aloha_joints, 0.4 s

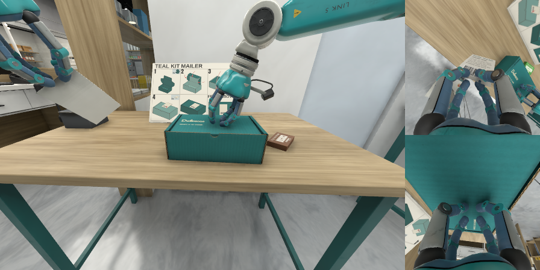R joints 89 45 -81 92 -86 60 116, 526 -77 99, 15 33 -93, -63 76 17, 25, tips 0 -19 123, 17 0 122, 0 19 123, -19 0 123. L joints 88 76 -66 126 -94 80 67, 450 238 212, 39 -8 -92, 92 -6 39, 18, tips 0 15 123, 16 0 123, 0 -16 124, -15 0 123. Torso joints 367. Base. Head -4 24. Camera 169 -7 212, 91 -7 -41, -7 -100 0
[1.537, 1.324, -1.146, 2.195, -1.643, 1.388, 1.174, 0.14, 0.000, 0.015, 0.123, 0.016, 0.000, 0.123, 0.000, -0.016, 0.124, -0.015, 0.000, 0.123, 1.545, 0.785, -1.413, 1.604, -1.503, 1.048, 2.030, 0.19, 0.000, -0.019, 0.123, 0.017, 0.000, 0.122, 0.000, 0.019, 0.123, -0.019, 0.000, 0.123, 0.367, 0.000, 0.000, 0.000, -0.073, 0.420]

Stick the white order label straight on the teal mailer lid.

[1.537, 1.322, -1.146, 2.192, -1.643, 1.389, 1.172, 0.14, 0.000, 0.015, 0.123, 0.016, 0.000, 0.123, 0.000, -0.016, 0.123, -0.016, 0.000, 0.123, 1.537, 0.780, -1.417, 1.596, -1.505, 1.043, 2.025, 0.25, 0.000, -0.026, 0.126, 0.026, 0.000, 0.125, 0.000, 0.020, 0.123, -0.020, 0.000, 0.123, 0.367, 0.000, 0.000, 0.000, -0.074, 0.420]
